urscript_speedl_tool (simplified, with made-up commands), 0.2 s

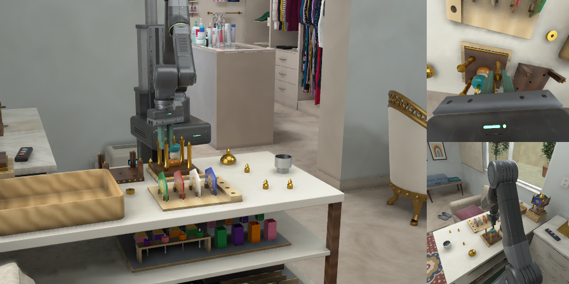R -155 449 1707, -1 100 0, -81 -1 -59, 18. Base. Camera 564, 0 25 97, 100 0 0

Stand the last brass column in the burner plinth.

speedl(in_tool([-0.001, 0.003, 0.037, 0.00, 0.00, 0.00]), a=5)
rq_move(255)
set_base([0.000, 0.000, 0.00])
